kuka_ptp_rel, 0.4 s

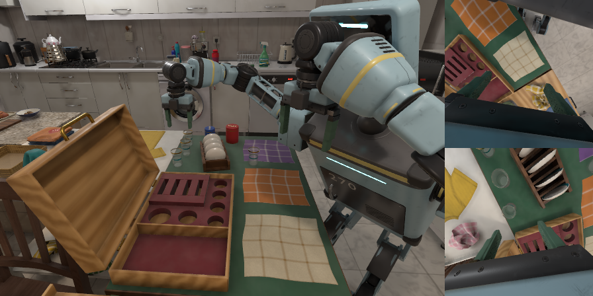R joints 32 114 8 83 113 -98 -44, 419 -596 1009, 0 0 -100, -65 76 0, 77. L joints 155 -1 -65 81 -61 115 -84, 361 -56 1137, 0 0 -100, 0 100 0, 110. Torso joints 288. Base. Camera 827 260 1386, -52 -72 -46, -81 59 -1

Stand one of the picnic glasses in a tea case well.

R: PTP_REL {A1 -7.83, A2 -3.25, A3 0.96, A4 -4.54, A5 -3.16, A6 5.49, A7 -11.80}
